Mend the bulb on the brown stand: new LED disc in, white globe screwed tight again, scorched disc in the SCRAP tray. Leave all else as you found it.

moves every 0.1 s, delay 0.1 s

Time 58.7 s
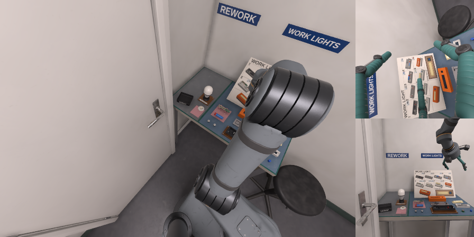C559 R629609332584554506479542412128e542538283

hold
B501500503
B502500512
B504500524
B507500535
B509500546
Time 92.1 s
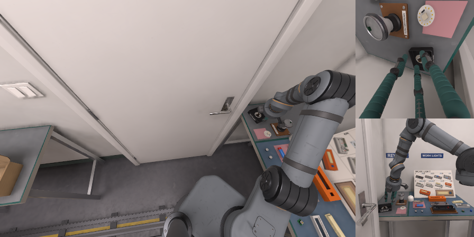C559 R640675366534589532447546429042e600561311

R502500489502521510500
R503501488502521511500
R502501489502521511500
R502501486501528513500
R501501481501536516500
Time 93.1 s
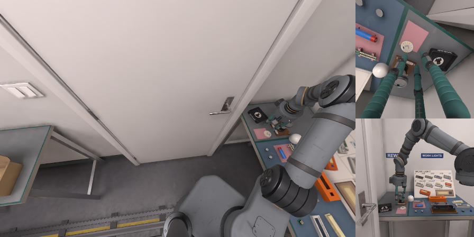C559 R642676349510599509405507529042e610562307

R502502487496527507500
R501503491497518504500
R501503494498510502500
R500502498499504501500
hold
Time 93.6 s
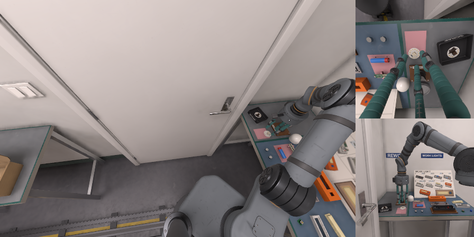C559 R642677343500600500427500568042e614565307

R501500500
hold
hold
R500502500500500500485
R499505501
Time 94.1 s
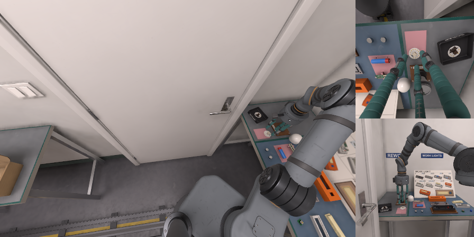C559 R643677343500600500427500568042e615566307

R498510502
R498513502500501499488
R498514502
R498514502
R499512501
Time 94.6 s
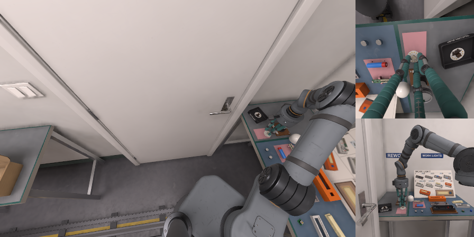C559 R642683343500600500428500569024e615569309

R499509500
R500506500
R500503500
R500501500
hold
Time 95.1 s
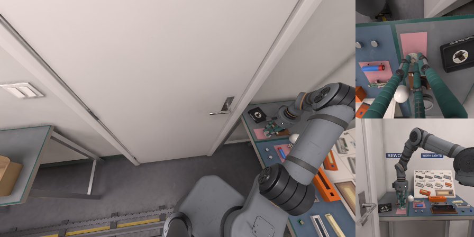C559 R642687344500600500428500569024e616572310

hold
R500501500500500500495
R500502500500500500486
R500502500
hold
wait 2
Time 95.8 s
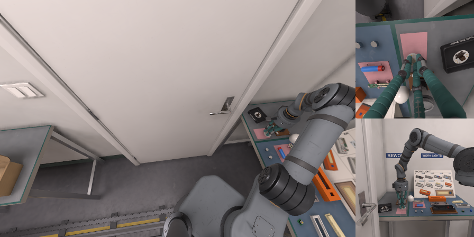C559 R642688344500600500428500569015e616572311

R500499500
R500496500500500500505
R500491500
R501485500500499500500
R502476501500498500500
R503468501500496500500
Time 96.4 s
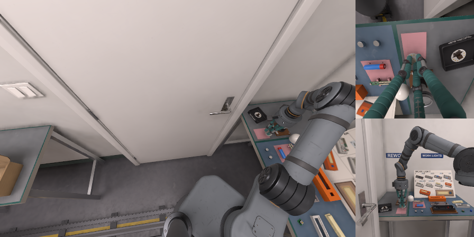C559 R642684344501600500428500569015e615569309

R506461502500493500500
R509459503499489500500
R515463505499483501500
R521470507499476501500
R528482509500469500500
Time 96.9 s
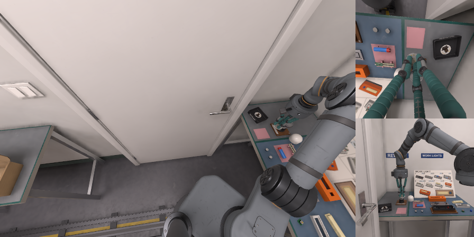C559 R646664345501600500416501555015e614562304

R531493510500466500500
R530502510500467500500
R526508509500471500500
R518511506501479500500
R511510504501487500500
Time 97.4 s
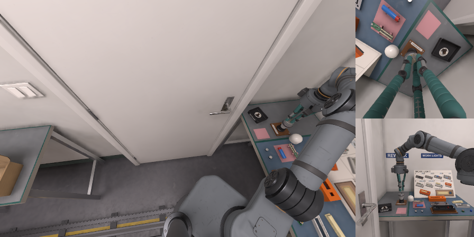C559 R661660350500600499400500500015e623575306

R506507502
R502504501500498499500
R500502501
hold
hold
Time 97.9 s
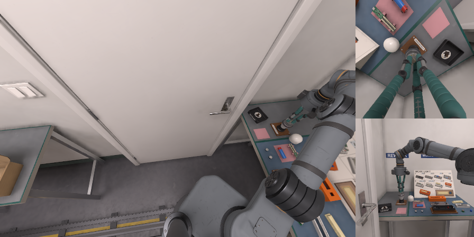C559 R664663351501600500401501487015e625580307

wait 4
R500501499
R500502499500501500500
R501504499
R501505499
R501505499
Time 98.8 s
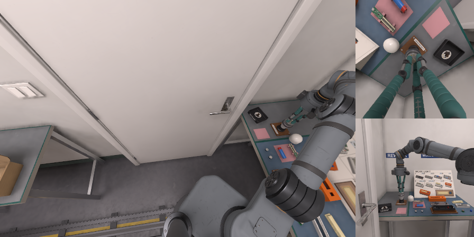C559 R664664351501600500401501488015e625580307

R500505500
R500505500
R500504500
R500503500
R500503500
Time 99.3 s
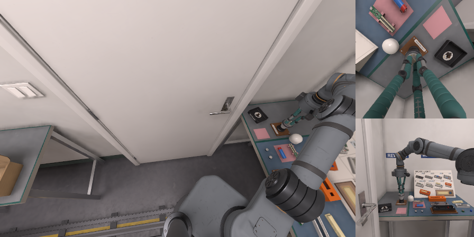C559 R664667350501600500401501488015e625581307

R500503500
hold
hold
R500501500500500500510
R500501500500500500505
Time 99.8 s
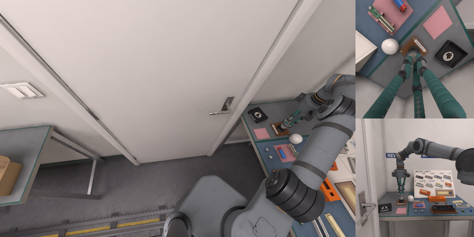C559 R664668350501600500401501488015e626581307

hold
R500502500
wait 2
R500500500500500500503
R500499500
R500495500
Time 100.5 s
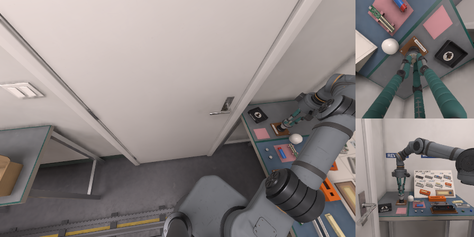C559 R664668350501600500401501488020e625581307

R500491500
R502486498500501500500
R504482495500502500540
R509479490500503500540
R514481485500505501540
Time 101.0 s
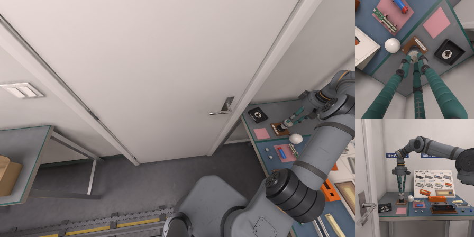C559 R665662349501600500401501490026e625578306

R519487480499507501540
R522494477499508500539
R521507477500508500500
R520518478500507500500
R516526483500506500500
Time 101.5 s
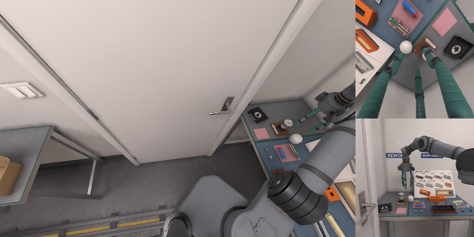C559 R676658338500600500400500504073e633578298

R511530488500504500500
R507528493
R504523496500501500500
R502515499
R501508500
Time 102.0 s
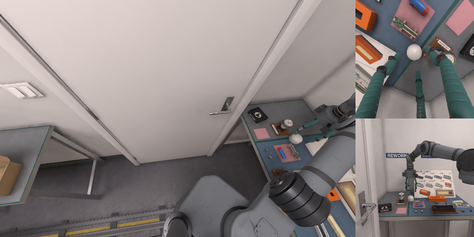C559 R680672332499600500400499509081e636584297

hold
hold
hold
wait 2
R499503500500500500496
R500507500500500499491
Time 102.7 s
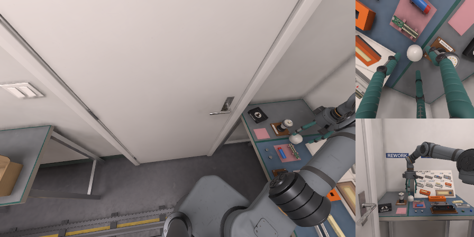C559 R681673333500600500400500509081e636584297

R500512500
R500516500
R500521500
R501522500
R500519500
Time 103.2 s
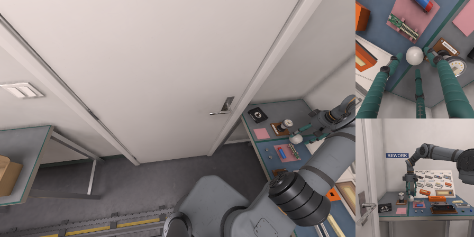C559 R681681333500600500400501509072e637587298

R500514501
R500509501
R501505500
hold
hold
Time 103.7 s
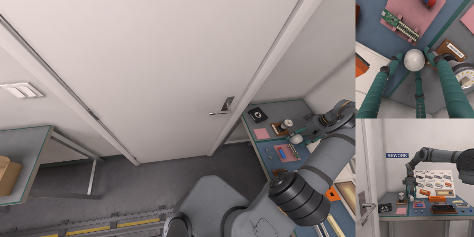C559 R681688333501600500400501509072e637592298

hold
R500500500500501500481
hold
hold
hold
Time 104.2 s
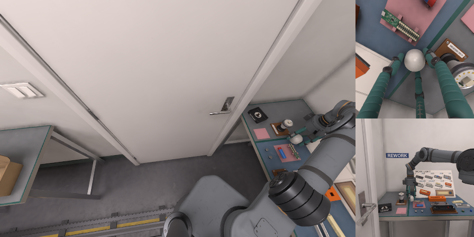C559 R681688333501600500400501510060e638592298

hold
hold
R500500500500500500495
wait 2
R500498500
R500495500
R499489500
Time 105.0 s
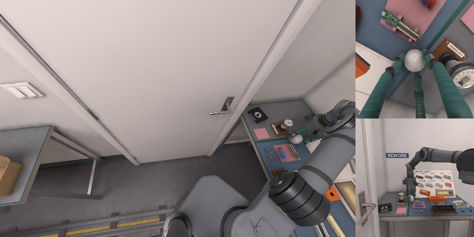C559 R681687333501600500400501510056e638592298

R499483501500499500500
R498473502500498500500
R498465502500497500500
R497457503500496501500
R496453504500494501500
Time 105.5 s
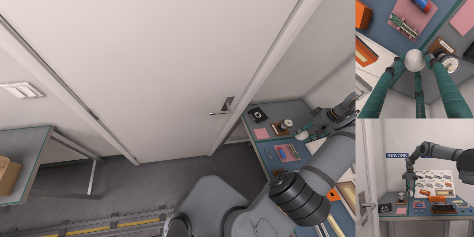C559 R680671334501600501400501506056e635582297

R493456507499490500500
R490462511499485500500
R485471518499479501500
R482482522500474501500
R480498524500471500500
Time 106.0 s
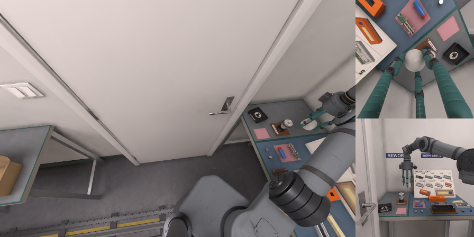C559 R675652340500600500402500478056e632578299

R481510523500470500500
R484518519500475500500
R489521515500483500500
R494520509501490500500
R497516505501495500500
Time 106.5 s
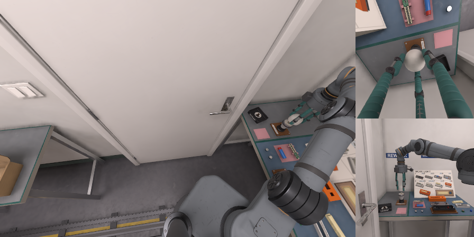C559 R666660350500600500421500439056e627582306

R499510501500498500500
R500506501
hold
hold
hold
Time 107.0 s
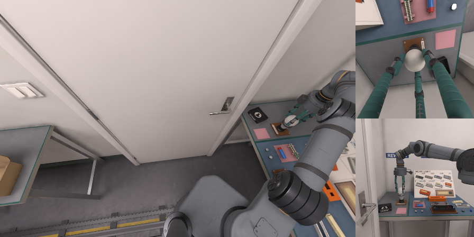C559 R666664351500600500423500436056e627584306

hold
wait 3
R499503499
R499505499
R499505500500498500500
R500505500500496500500
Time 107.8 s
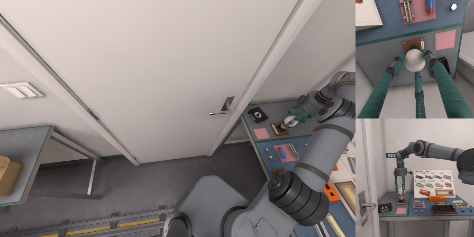C559 R665665351500600500423500436056e627584306

R500505500500491500500
R500503499501485500500
R500502499501478500500
R500501500500474501500
R500502500500474500500
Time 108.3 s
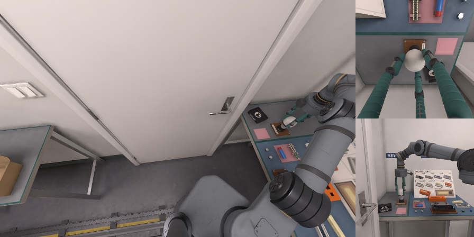C559 R665667350500600501444500417056e627584306

R500501500500477500500
R500501500500482500500
R500502500500487500500
R500502500500492500500
hold
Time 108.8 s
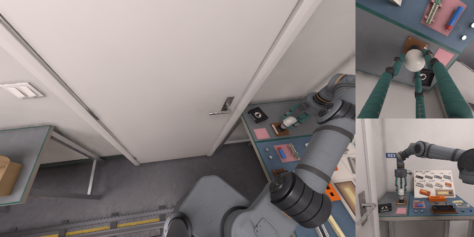C559 R665668351500600501472501404057e628585306

hold
R500501499500509500500
R500502499500520500500
R500502499499532500500
R500502499499541500500
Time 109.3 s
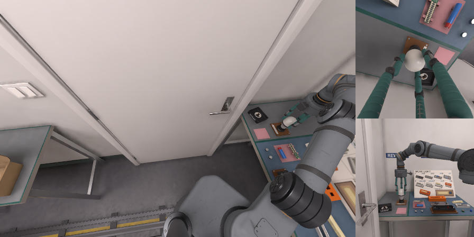C559 R665668351500600501462501408056e628584306

R500502499500548500500
R500502499500553500500
R500502499499555500500
R500502499499555501500
R500502499500555501500
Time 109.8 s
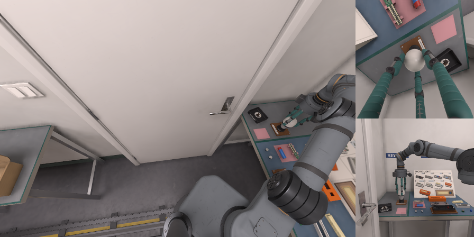C559 R665668351500600501404501472056e627583307

R500502499500556500500
R500501499499556501500
R500501499500555501500
R500501499500555500500
R500501499499555500500
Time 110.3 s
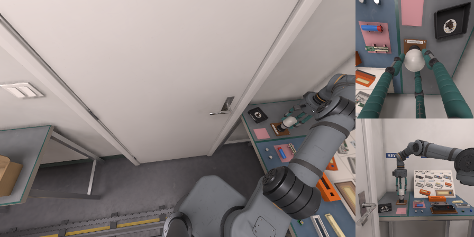C559 R666668351500600501434500575056e625583308

R500501499500555500500
R500501499500554500500
R500501499499555501500
R500501499500555501500
R500501499500555500500
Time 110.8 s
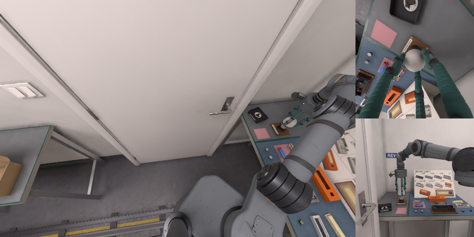C559 R666668351500600501521499598056e624584309

R499501500499554500500
R500501500500554500500
R500501500500554500500
R500501500499554501500
R500501500500554501500
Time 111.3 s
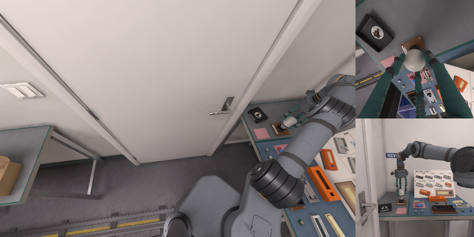C559 R666668351500600501595499532056e622586310

R500501500500548500500
R500501500500540500500
R500501500500531500500
R500501500499522500510
R500501500500511500509
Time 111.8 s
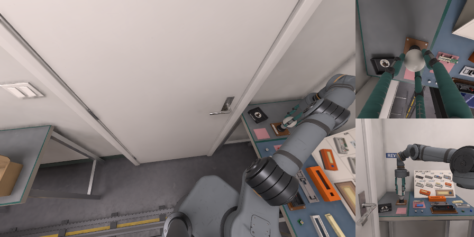C559 R665668351500600501588500452056e621590311

R500501499500503500500
hold
R500499500500497500500
R500500501500486500500
R500500501500473500500
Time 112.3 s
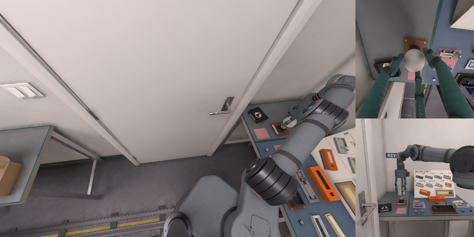C559 R665668350500600500583500445065e621590311

R500500500500459500500
R500499500500449500500
R500500500500445500500
R500500500501445500500
R500500500501445500500
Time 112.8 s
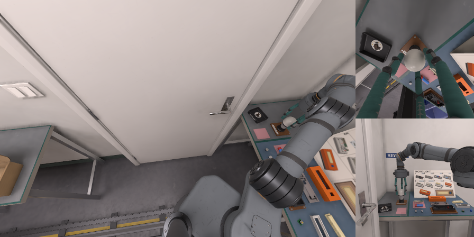C559 R665668351500600500598500520065e622587311

R500499500500444500500
R501499500500444500500
R501500500500444501500
R500500500500444501500
R500500500500444500500
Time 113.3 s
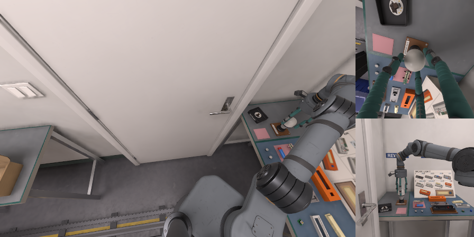C559 R665668351500600500530500595065e624584309

R500500500501444500500
R500500500501444500500
R500499499500445500500
R500499500500445500500
R500500500500444500500
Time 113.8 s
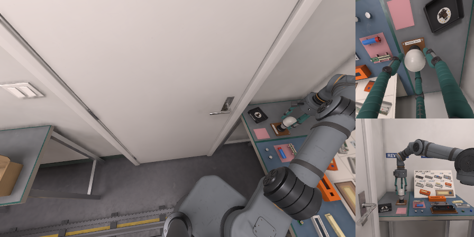C559 R665668350500600500424500565065e626583307

R500501500500444500500
R500500500500444500500
R500499500500445500500
R500500500500445500500
R500500500500446500500
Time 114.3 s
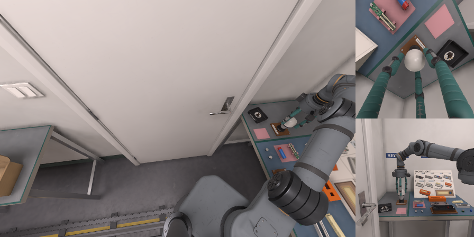C559 R665668350500600501406501467065e627583306

R500500500500451500500
R500500500500459500500
R500500500500470500500
R500500500499480500487
hold
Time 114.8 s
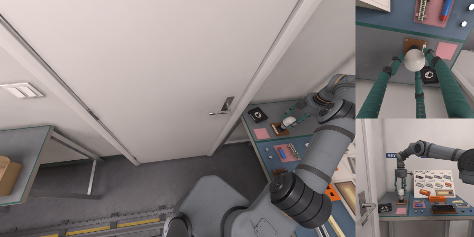C559 R665668350500600501455501411065e628585306

R500500500500498500500
hold
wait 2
R500500500500500500495
hold
hold
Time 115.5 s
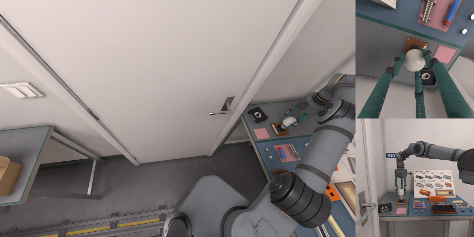C559 R665668351500600500460500409057e628585306

R500500499500510500500
R500500499500521500500
R500500499500532500500
R500500500500540500500
R500500500500546500500
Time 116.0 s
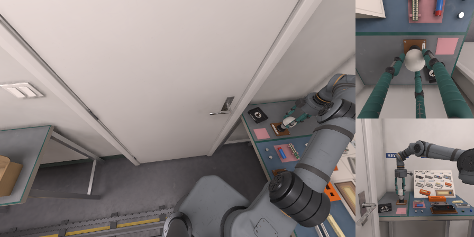C559 R665668350500600500429500429056e627584306

R500500500500549500500
R500500500500550500500
R500500500500551500500
R500500500500551500500
R500500500500551500500
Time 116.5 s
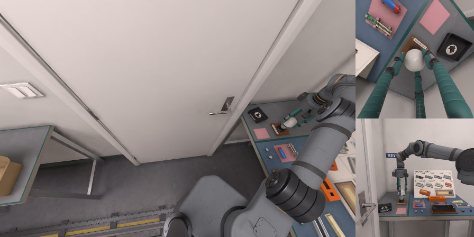C559 R665668351500600500401500515056e627584307

R500500500500550500500
R500500500500551500500
R500500500500550500500
R500500500500551500500
R500500500500551500500
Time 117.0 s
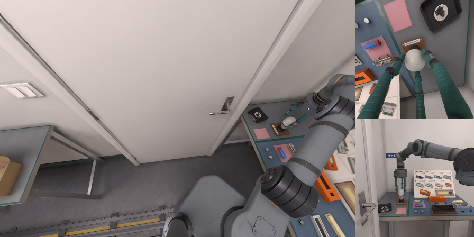C559 R665668351500600501464500593056e625583308

R500500500500551500500
R500500499500550500500
R500500499500550500500
R500500499499551500500
R500500499499550500500
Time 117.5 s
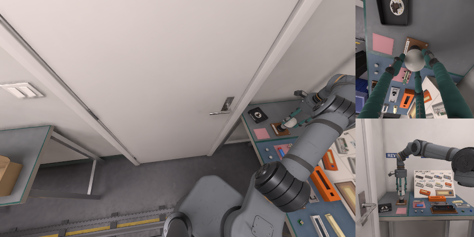C559 R665668350500600501548499588056e623584309

R500500499500547500500
R500500499500543500500
R500500499500537500500
R500500499500531500500
R500500499500526501500
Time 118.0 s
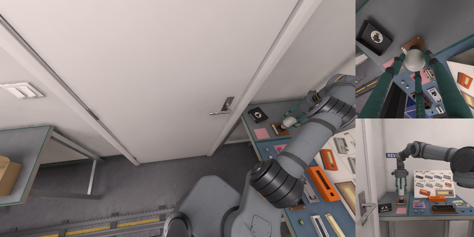C559 R665668350500600501598499522056e622586310

R500500499500522501500
R500500499500518500500
R500500499500515500500
R500500499500513500500
R500500499500511500500
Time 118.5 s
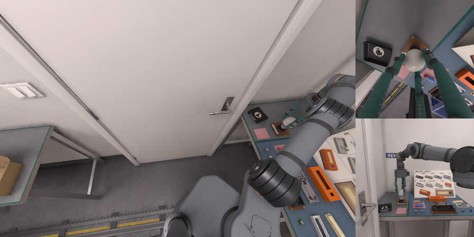C559 R665668351500600501600500491056e622588311

R500500499500509500500
R500500499500507500500
R500500499500505500500
hold
hold
